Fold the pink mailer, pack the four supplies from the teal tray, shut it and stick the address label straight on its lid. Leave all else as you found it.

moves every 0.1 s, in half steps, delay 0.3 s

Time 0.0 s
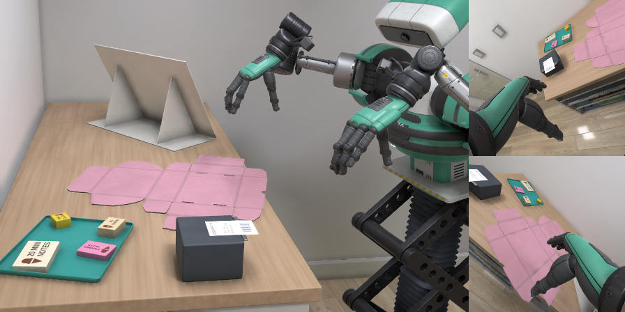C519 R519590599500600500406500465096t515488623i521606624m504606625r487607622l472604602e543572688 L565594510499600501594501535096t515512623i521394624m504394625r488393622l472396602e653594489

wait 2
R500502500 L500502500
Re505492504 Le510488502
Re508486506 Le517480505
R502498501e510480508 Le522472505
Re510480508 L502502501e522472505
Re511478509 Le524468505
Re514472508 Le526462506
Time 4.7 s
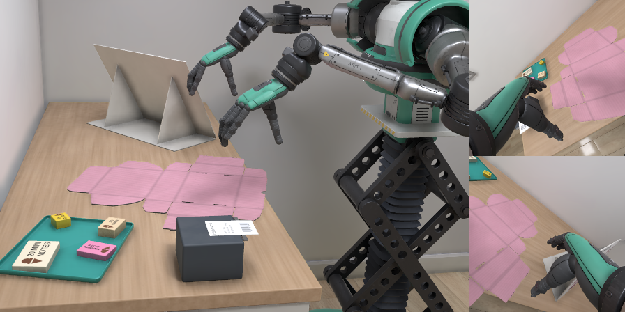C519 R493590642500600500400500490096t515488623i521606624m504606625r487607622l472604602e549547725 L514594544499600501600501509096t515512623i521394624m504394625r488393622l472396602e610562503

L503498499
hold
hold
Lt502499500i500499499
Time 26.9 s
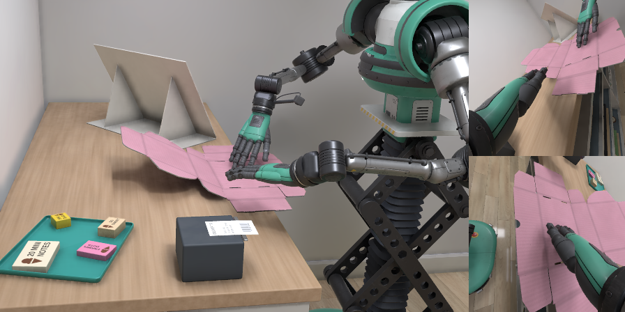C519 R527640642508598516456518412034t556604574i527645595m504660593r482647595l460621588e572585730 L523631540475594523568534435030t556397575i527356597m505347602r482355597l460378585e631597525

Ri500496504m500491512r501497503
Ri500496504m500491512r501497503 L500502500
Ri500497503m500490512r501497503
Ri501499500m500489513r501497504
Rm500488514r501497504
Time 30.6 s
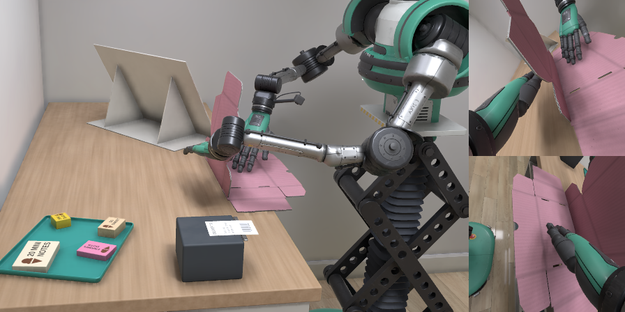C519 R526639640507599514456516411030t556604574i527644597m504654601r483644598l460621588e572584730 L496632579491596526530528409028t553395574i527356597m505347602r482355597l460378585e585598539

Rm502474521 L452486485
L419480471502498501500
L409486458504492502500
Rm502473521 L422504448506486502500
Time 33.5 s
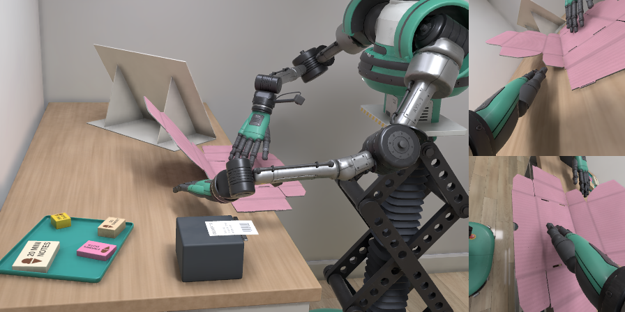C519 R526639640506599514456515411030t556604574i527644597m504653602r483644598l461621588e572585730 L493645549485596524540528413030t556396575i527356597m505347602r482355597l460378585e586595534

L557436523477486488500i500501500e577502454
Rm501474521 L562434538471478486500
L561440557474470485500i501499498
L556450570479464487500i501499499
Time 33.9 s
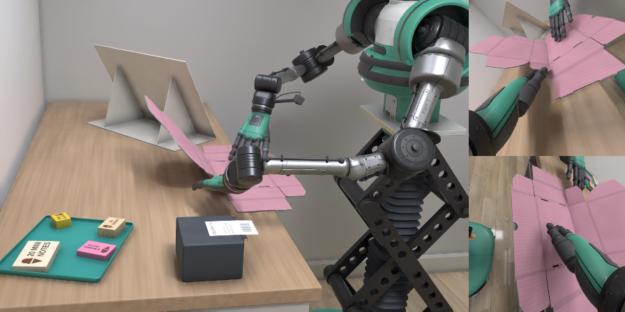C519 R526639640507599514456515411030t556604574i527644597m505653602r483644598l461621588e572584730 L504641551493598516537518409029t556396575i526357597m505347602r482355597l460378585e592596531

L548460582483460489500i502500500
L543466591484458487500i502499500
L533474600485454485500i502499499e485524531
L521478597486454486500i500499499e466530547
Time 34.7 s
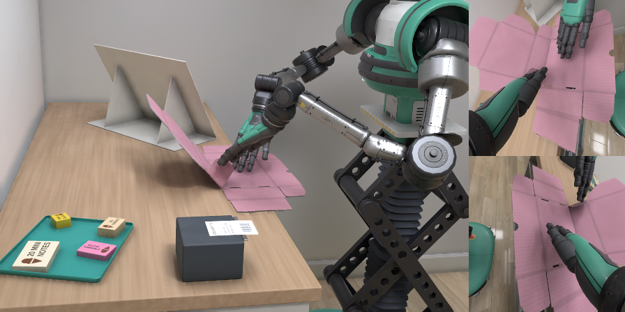C519 R526639640507599514456516411030t556604574i527644597m504654601r483644598l461621588e572585730 L523625580512599490578484440028t556396575i527358600m504347603r482355597l460378585e604599528

R490466481502500501500m500477517 L526514390520524521500
R512486522503496499500m500492505 L549508397518510520500e621466459
R512492507496476498500m499516489l499504495 L565508414517502518500m500500501e626474482
R492484456490454498500m499521484 L573512428517500516500e623482507
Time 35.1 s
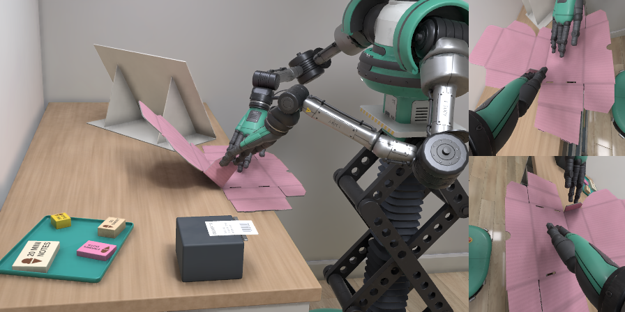C519 R523634635505599512456513411019t556604574i527644597m506631621r483644598l461620589e569586727 L524626571505600495572493431027t556396575i526361602m504347601r483355597l460378585e609597525

R475476418487440499500m499520484 L579526439517500516500i500501500e623492531
R471476408487438501500 L586538449519500516500i501497496
R474478410487438501500m500507493 L597546458519500516500
R477478419487442501500 L596544466515500515500
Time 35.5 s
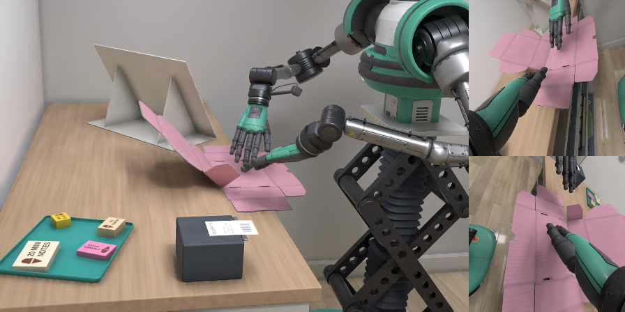C519 R524631632503599510476510404025t556603574i527644597m505644611r483644598l461620589e567585726 L536628554492599507571511430028t556396575i526359601m504346602r482355597l460378585e634592520

R486484449489460500500 L567530480509500510500
Li500501500
Li500497496
R497502501
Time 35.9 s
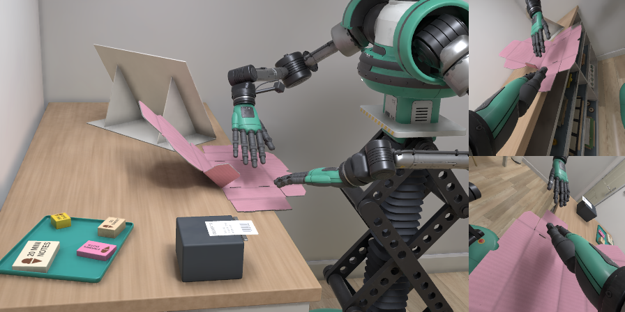C519 R518627614500600501517501401030t556604574i527644597m505653603r483644598l461621588e556586710 L554636546480596518569527433028t556396575i527359600m504347602r483355597l460378585e657591532

L500502500501500498500
hold
hold
Li500501500
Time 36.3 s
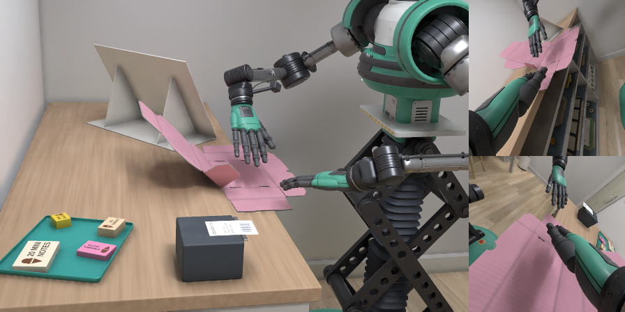C519 R518627613500600500520500402030t556604574i527644597m505653602r483644598l461621588e554585707 L555637546480596519569528433028t556396575i527360601m504347602r482355597l460378585e660591535

R499500502 Li500497496
R498500504 Li500497496
hold
hold
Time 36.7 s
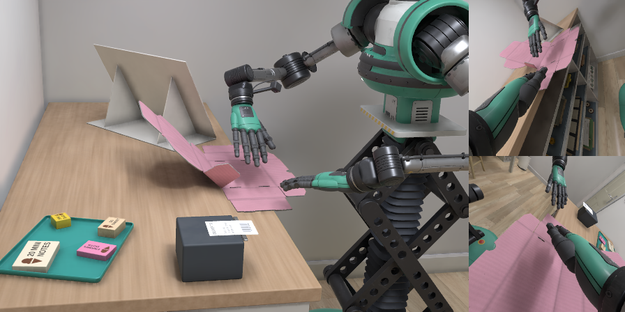C519 R518627613500600500520500402030t556604574i527644597m505653602r483644598l461621588e554585707 L555637545480596519569528433027t556396575i526361602m504347602r482355597l460378585e660591535

hold
Rt504498501i499499501l500500499
Rt523479510i498496504m500497502
Rt529447526i496493506m500493503r501497502l502501499
Rt509414538i495492507m499483506r503491505l504503497
Rt466397532i496491506m499482503r504491504l507505495
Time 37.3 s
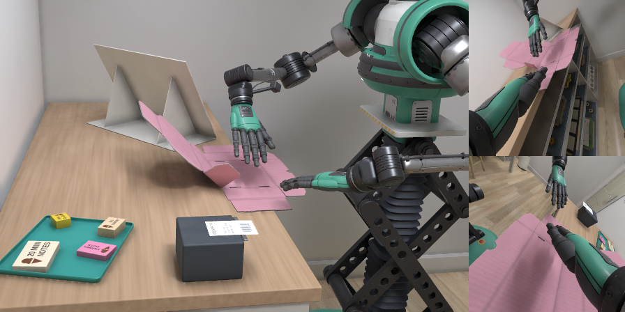C519 R518627613500600500520500402030t556603574i527643597m505653602r483644598l461621588e555585707 L555637545480596519569528433028t556396575i526360601m504347602r482355597l460378585e660591535

Rt435408510i498493504m500489501r504491504l506505494
Rt443442494m500494499r502495502
Rt467472489
Rt488490493
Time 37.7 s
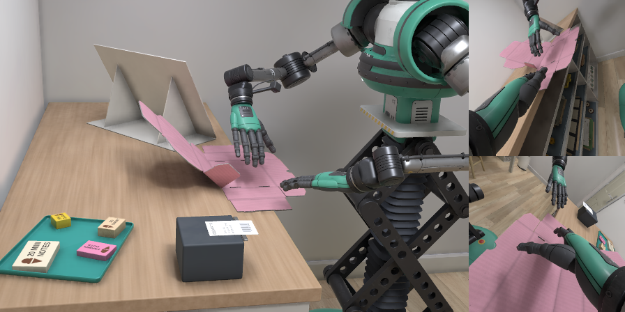C519 R518627613500600500520500402082t581541606i522636604m504640608r485638602l464621589e555585707 L555637545480596519569528433028t556396575i526360601m504347602r482355597l460378585e660591535

Rt498496496
R500500500t498500498i500499501m500499501r500497502l501500501 L502500501
R500510489t499502501i500498501l501499502 L529516492503500503500
R501524477t499500500i500499501r500498501l501499501 L568538480506500507500
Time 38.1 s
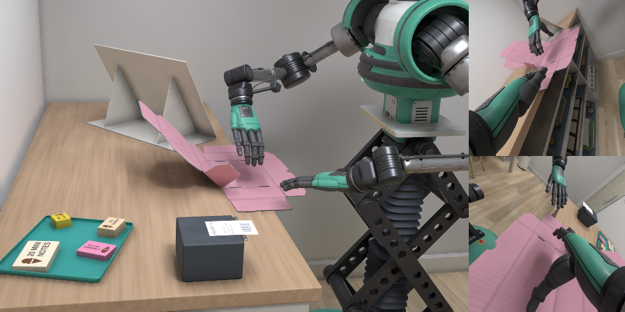C519 R518627613500600500520500402096t517465609i521630607m504631608r487631605l469625584e555585707 L555637545480596519569528433028t556396575i526360601m504347602r482355597l460378585e660591535

R505534467t500502502i500499501r500498502l501498503 L582552479508500507500
R505534467t500508505i500495503m500497501r500496503l501497504 L564548487508498507500
R503534467t500502503i500497503m500497503r500497503l501499502 L536554508506492507500
R501536466t500503503i500498501m500499501r500497502l501498502 L517566527507486505500
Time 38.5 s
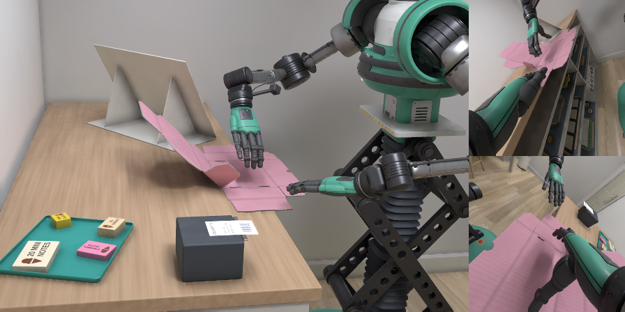C519 R518629611500600500520500402096t515465607i521628608m504630609r487629606l470624585e554586705 L561640544478595521568530433028t556396575i526360601m504347602r482355597l460378585e664590539

R502536475t500512507i499493504m500496502r500499501 L501572539507482505500
R500532489t500500501i500498502m500497503 L491566542506482507500
R502532501502500501500t500504502i500497502m500498501 L476546538502488505500
R504532506t500511506i500494503m500496502 L459524531
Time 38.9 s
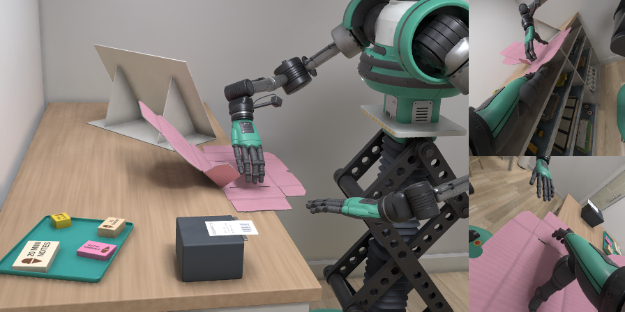C519 R519636604501600500520500402096t515469611i521626611m504627611r488625609l471621588e554589699 L570652545472593524570537438028t556396575i526360601m504347602r482355597l460378585e669591550

R504536506505500498500t500512506i500494503 L439504516
R503536508507500499500 L428492503
Rt501511506 L441490495
Rt501510505i500495503 L469494496
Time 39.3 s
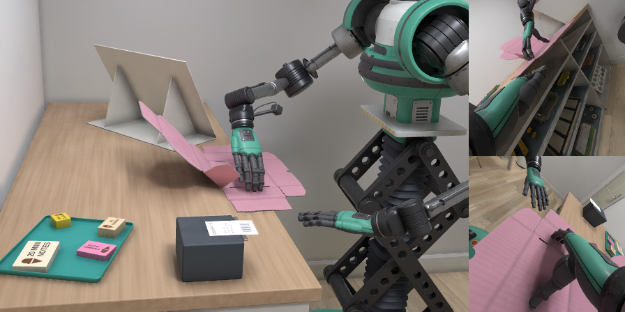C519 R519640602500600499520499402096t515473614i521622613m504625611r488625610l471620589e555590697 L566662552467591524573541446028t556396575i526360601m504347602r482355597l460378585e666597557

Rt501509505
Ri500496502m500497503
Rt501508504
Rt501507504
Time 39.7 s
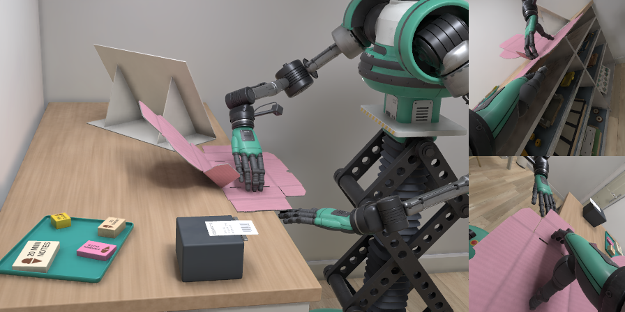C519 R519640603499600499520499402096t515473614i521622613m504625611r488625610l471620589e555590697 L556661553467591524573541445028t556396575i526360601m504347602r482355597l460378585e660600553

Ri500497502
L496502498
Rt501507504 L495502496
hold
Rt501506504
Rt501506503
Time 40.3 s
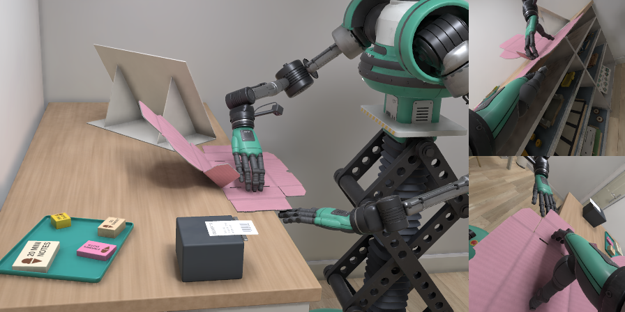C519 R519640603499600499520499402096t514472614i520622613m504625611r488625610l471620589e555590697 L556660553467591524573541445028t556396575i526360601m504347602r482355597l460378585e660601553

hold
Rt501506503i500498501m500498502 L495492496499504497500
L490462487493514491500
Rt501507504i500497502 L479436476490530487500
Rm501497503 L457430467489550489500
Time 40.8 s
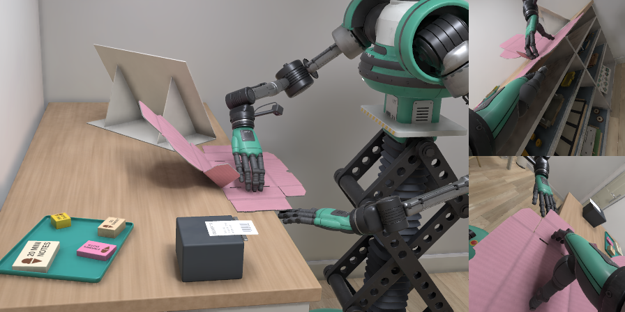C519 R519640602499600499520499402096t514473614i520622613m504625611r488625610l471620589e555590697 L556660552467591524573541445028t556396575i526360601m504347602r482355597l460378585e660601553

L442436468492562493500m499500499
L436440482492558493500m499500499
Rt501506504 L445444503492546494500
Rt501506503 L461452527488526493500i501496495m499494494
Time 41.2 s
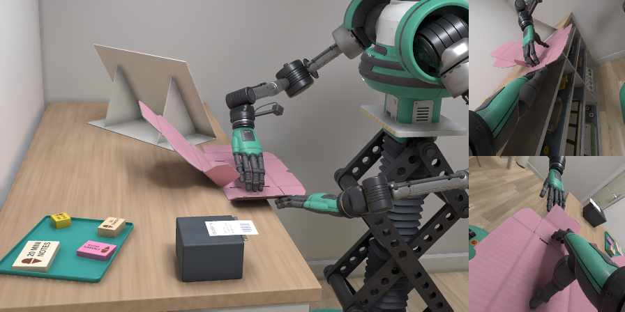C519 R519640603499600499520499402096t514473614i520622613m503625611r488625610l471620589e555590697 L552651549477594524563533430027t556396575i526360601m505348604r483355597l460378585e654598539

Rt501505503i500498501 L477462545486512492500m499492492
Rm500498502 L484476554483504493500m500492491
L484490550485502494500i500501500
L488498530m501496495
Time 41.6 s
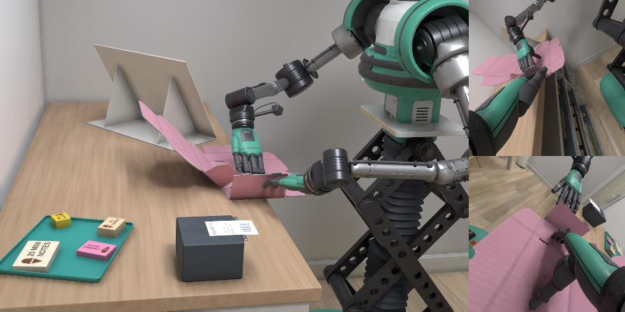C519 R519640602499600499520499402096t515472614i521622613m504625611r488625610l471620589e555590697 L542639550491597521538523410026t556396575i526359600m504350606r482355597l460378585e635596524

L496502500500500500500
L507510468511498505500i500495494
L513520443519494508500m500499498
L520540435522486509500
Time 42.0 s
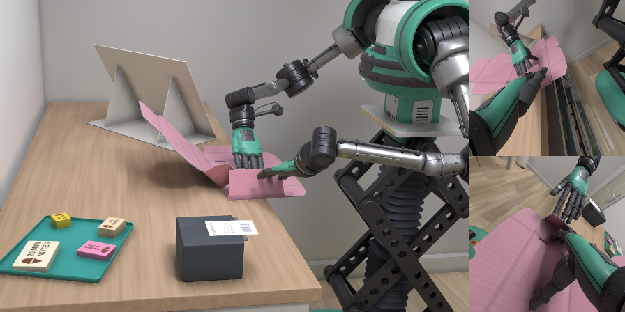C519 R519640602499600499520499402096t514472613i521622613m504625611r488625610l471620589e555590697 L540636557494599513537514408027t556396575i526362603m504346601r482355597l460378585e631595522

R501526507 L538550449519482508500m500501501
R498500504503500499500 L581540477515480506500i500501500m501500500
R493478508500502500500 L613522503509482504500m500502503
R487472521499504502500m500498502 L616512517507486503500i501497496m500503504
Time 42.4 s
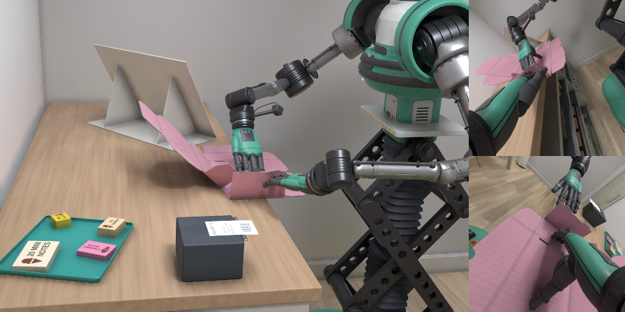C519 R519640602499600499520499402096t514472613i521622613m504625611r488625610l471620589e555590697 L544641548487596525541528413030t556396575i526359600m504344598r482355597l460378585e636596525

R480474537500506500500t500494497i500503499m500501501l500499501 L598514525505488504500i501495494
R471486555503508499500i500504498l500500501 L568524534506490502500
R468494558503510499500m500501500 L541534538504492502500
R479500537t500498498 L515526526
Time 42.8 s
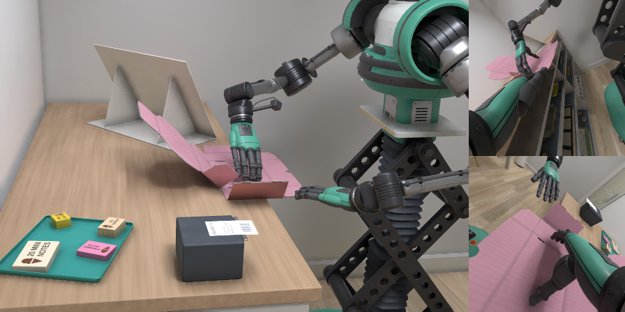C519 R517636605499600499518499402096t515477616i521620614m504623613r488625610l471620589e555590699 L564646548481594530550535421027t556396575i526361602m504346601r482355597l460378585e657594536

hold
hold
Rl500502498
R502504501 L501512507
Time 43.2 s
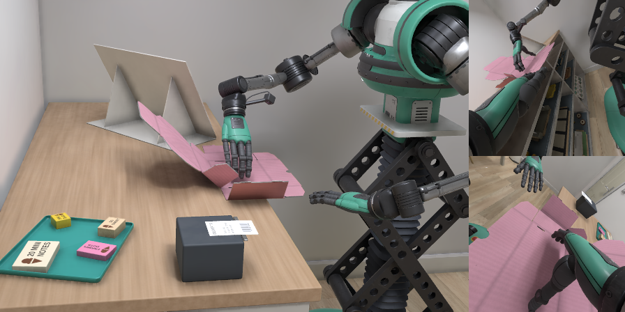C519 R512635614499600500513500401096t515469612i521624612m504624614r488625610l471619590e556588705 L572651554478593530553537424028t556396575i527359601m504347602r482355597l460378585e666592546

R502514501 L502536522500498500500
R502526501 L497552533
R503530499501500498500 L489552539
R502532501 L477536547
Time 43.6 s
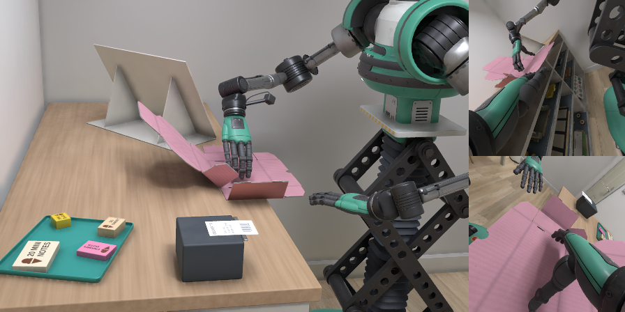C519 R512635614499600500513500401096t515469612i521624612m504624613r488625610l471620589e556588705 L572652555478593530553537424028t556396575i527359601m504347602r482355597l460378585e666592546

R503534503 L468516569
R506538507505500498500 L469502571
R506534507 L480498544
R504534506508500497500m500499503
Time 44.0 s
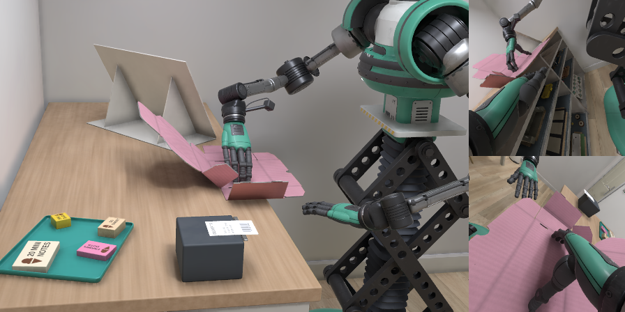C519 R512640614500600498513498401096t515469612i521624612m504625612r488625610l471621589e557589704 L569661563478593530554537424028t556396575i527359601m504347602r482355597l460378585e664596549

Rt501501501m501499504
Ri501499501
Rm500499505 L498500499
Rt502502502
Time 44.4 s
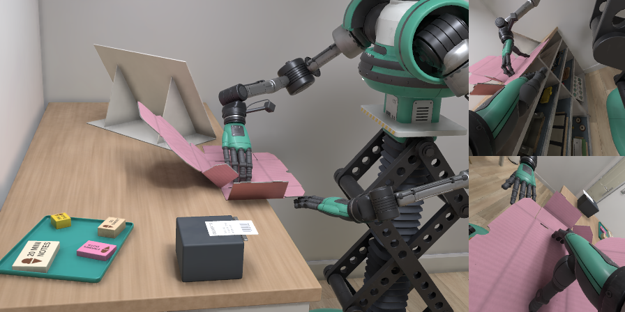C519 R513640614500600497512497401096t514468611i520624612m504625611r488625610l471621589e557590704 L565661571478593530554537424028t556396575i527359601m504347602r482355597l460378585e662598552

L498500499
Rt502503502m500499504
Rm500499504
hold
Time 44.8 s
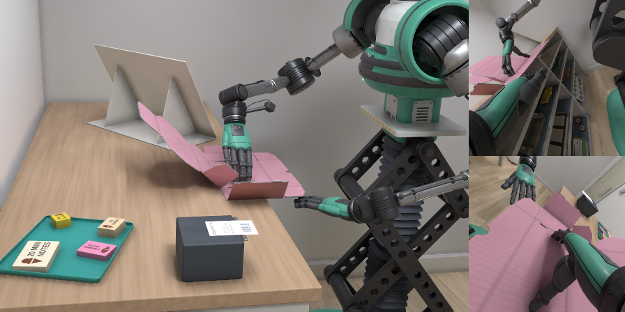C519 R513640614499600497512497401096t514468611i521624613m504625612r488625610l471621589e557590705 L566661571478593530554537424028t556396575i527359601m504347602r482355597l460378585e662598552

hold
L491476490501504498500
Rm500498504 L484452481499508497500
L478434476493516495500
L473432480490520494500
L472430495486520492500
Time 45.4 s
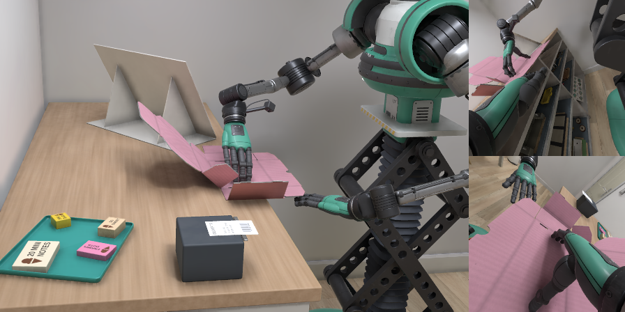C519 R513640614499600496512497401096t514469611i521624613m504625613r488625610l471621589e557590705 L565658570479593531553537424028t556396575i527359601m504347602r483355597l460378585e662598551

L474434511484518491500m500498498
L474446531482516491500m500497497
Rt502502501 L476458542480514490500m500496496
L477474547480512490500m500497496
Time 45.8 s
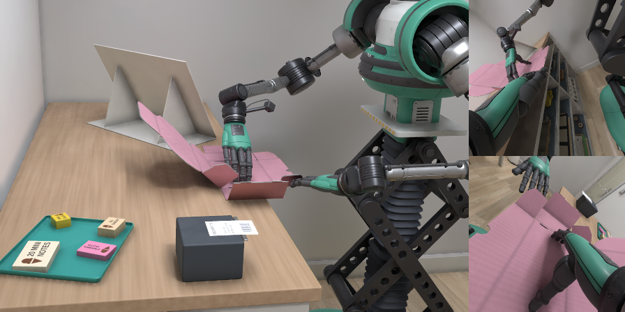C519 R512640614499600496512496401096t515469611i521624613m504625613r488625610l471621589e557590705 L561644568486596525544528415027t556396575i527359601m504349605r483355597l460378585e657596540

L479488546480510490500
Rt503501501 L486498529487506495500i500501500
Rm500497504 L493500506498502499500i500497496m500499498
Rt502500501 L508508471513494505500
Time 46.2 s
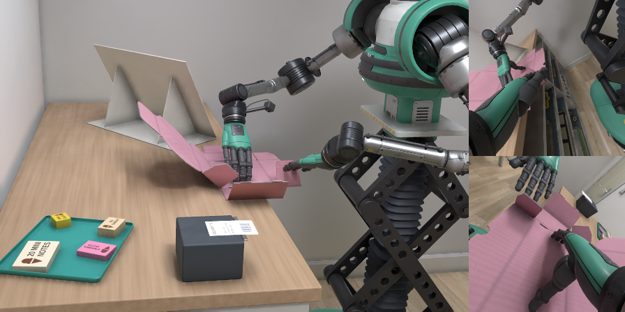C519 R512640614499600496512496401096t515469611i521624613m504625613r488625610l471621589e558590705 L557637576495599512537513408028t556396575i527359601m504346602r483355597l460378585e648596532

L517518442524488510500
Rt502500500m500497503 L525544433530482512500e574490546
L527568444530480512500m500501501e564502561
L542596483527478513500m500501502
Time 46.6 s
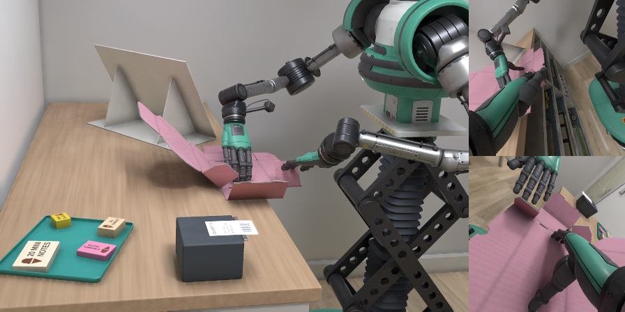C519 R512640614499600496513496401096t515468611i521624613m504625614r488625610l471621589e557590705 L558637575494599513537514408028t556396575i526360601m504345599r483355597l460378585e645597530

L553608518523478514500i500501500m500501502
L548594537517482511500i500497496
L531564541512488507500
Rm500498504 L508534553
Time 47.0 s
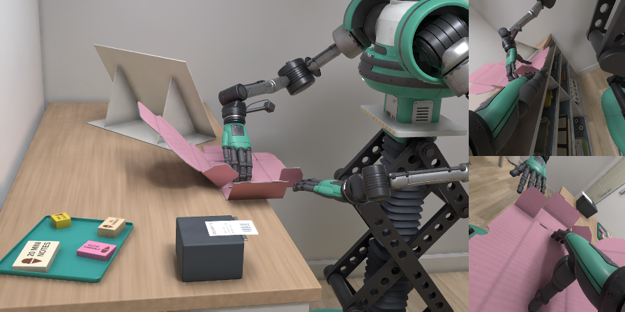C519 R512640613500600496513496401096t515468611i521624613m504624613r488625610l471621589e558590705 L565652568482593531547536419028t556396575i526359601m504346601r483355597l460378585e659596542

Rt502500501 L493516571502498501500
Rt502500500 L481506594i501497496
L479502610i500501500
L477500620i501497496e491512516
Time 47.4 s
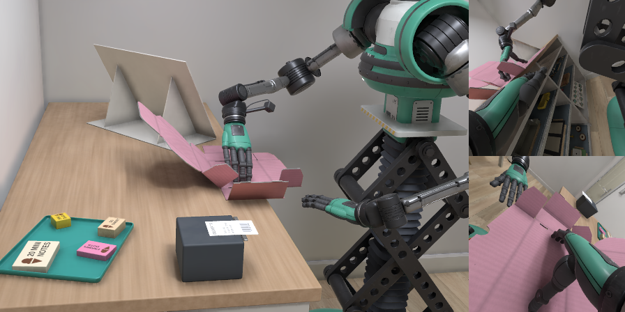C519 R512640614499600496513496401096t515468611i521624613m504624613r488625610l471621589e557590705 L570663578475590536551544426028t556396575i526359601m504346602r483355597l460378585e665597555

L477498614e487514512
Rt502499500 L485500574
L490498529
hold
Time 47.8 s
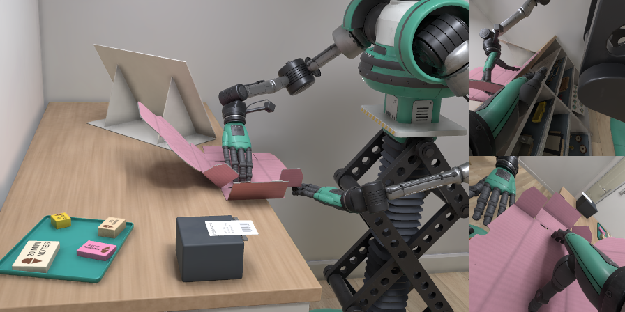C519 R513640614499600496513496401096t515468611i521624613m504624613r488625610l471621589e558590705 L566664598475590536551544426027t556396575i526361603m504346602r483355597l460378585e664600561

Rt501499499 Li500501500
Li500497496
Li500497496
Rt502499499
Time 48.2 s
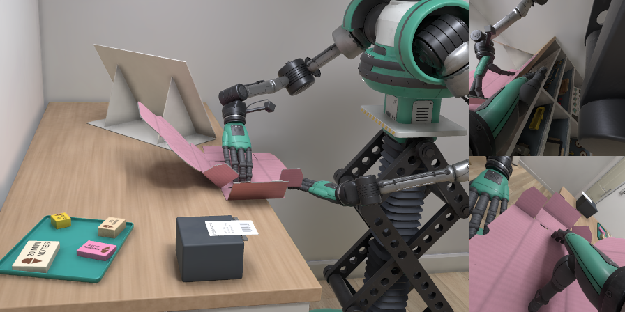C519 R513640613499600496513496401096t515467611i521624613m504624613r488625610l471621589e557590705 L565663607474590536551544426028t556396575i527359600m504346602r483355597l460378585e663601562

Rt502498499
Rm500499504 L497502497
Rt502497499
Rt501497498m500499503
hold
